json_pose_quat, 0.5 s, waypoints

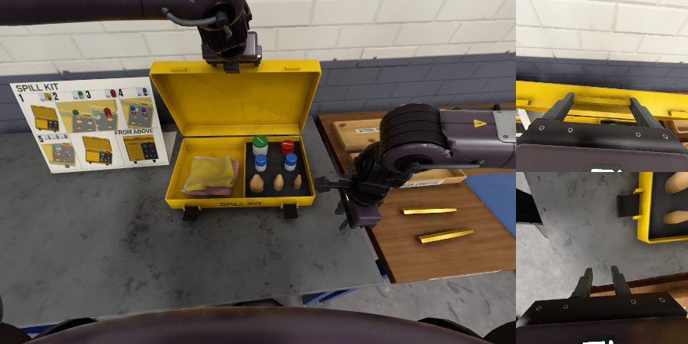R 348 -213 112, 0 0 -100, 100 1 0, 34. L 671 58 353, 80 2 -60, 2 -100 0, 100. Base. Head 0 52. Camera 131 -1 579, 62 0 -78, 0 -100 0
{"right": {"position": [0.348, -0.213, 0.112], "rotation": [0.001, 0.703, 0.711, -0.001], "gripper": 0.034}, "left": {"position": [0.671, 0.058, 0.353], "rotation": [0.005, -0.895, -0.011, -0.447], "gripper": 0.100}, "base": [0.000, 0.000, 0.000], "head": [0.000, 0.899]}

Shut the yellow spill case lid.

{"right": {"position": [0.349, -0.213, 0.111]}, "left": {"position": [0.619, 0.057, 0.337], "rotation": [0.007, -0.900, -0.013, -0.435], "gripper": 0.098}}
